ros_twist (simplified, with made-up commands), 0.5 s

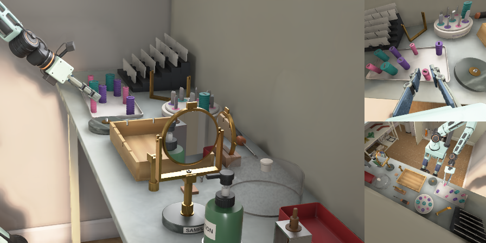R 422 332 68, 73 20 -66, 27 -96 1, 32. Base. Camera 190 -1550 678, 26 90 -35, 96 -26 3

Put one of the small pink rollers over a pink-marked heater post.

twist: {linear: {x: 0.000, y: 0.000, z: -0.001}, angular: {x: 0.01, y: 0.00, z: 0.00}}
gripper: {position: 0.012}
cmd_vel: {linear: {x: 0.000, y: 0.000}, angular: {z: 0.000}}
